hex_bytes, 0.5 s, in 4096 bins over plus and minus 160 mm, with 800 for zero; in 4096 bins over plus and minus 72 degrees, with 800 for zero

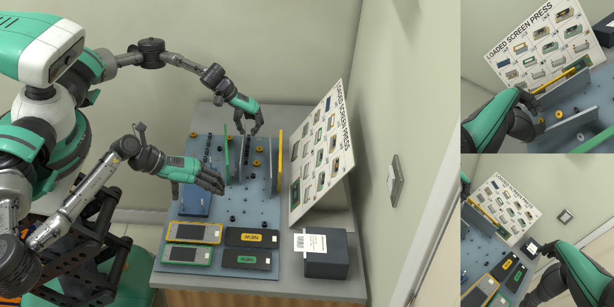R -98 828 815, 25 97 1, 96 -25 7, 96, tips 15 -12 123, 21 106 124, 4 106 125, -13 107 122, -28 104 102. L 37 938 1190, 1 100 -4, -100 1 0, 18, tips 15 -30 124, 24 -63 125, 6 -63 125, -10 -42 64, -22 -40 58. Base. Camera 1080, -1 66 75, 100 2 0

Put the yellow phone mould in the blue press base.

80080080080080080000080080080080080080080080080080080080080080080088B33485B7DB7CE881D0680080080080080080080080080080180A80C80C80480E800800800
